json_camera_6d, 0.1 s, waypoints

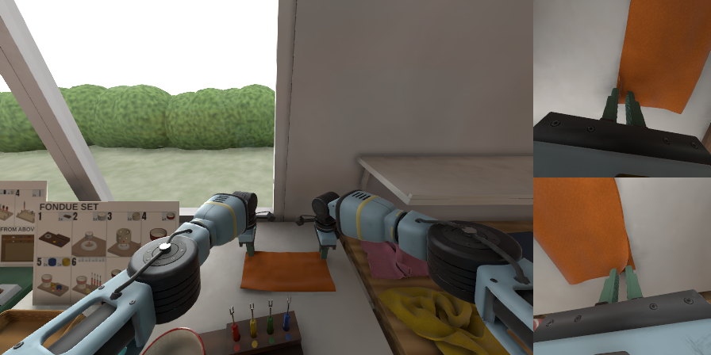R 204 275 646, 7 91 41, 4 -41 91, 14. L -57 270 657, 8 91 40, -4 40 -91, 14. Base. Head 0 29. Camera 577, 0 -88 -48
{"right": {"position": [0.204, 0.275, 0.646], "rotation": [-0.997, 0.045, 0.067, 0.042, -0.414, 0.909], "gripper": 0.014}, "left": {"position": [-0.057, 0.270, 0.657], "rotation": [0.996, -0.054, -0.070, -0.042, 0.403, -0.914], "gripper": 0.014}, "base": [0.000, 0.000, 0.000], "head": [0.000, 0.499]}

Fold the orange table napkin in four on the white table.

{"right": {"position": [0.204, 0.270, 0.643], "rotation": [-0.997, 0.045, 0.068, 0.043, -0.414, 0.909], "gripper": 0.030}, "left": {"position": [-0.057, 0.265, 0.654], "rotation": [0.996, -0.054, -0.070, -0.042, 0.410, -0.911], "gripper": 0.030}, "base": [0.000, 0.000, 0.001], "head": [0.002, 0.500]}
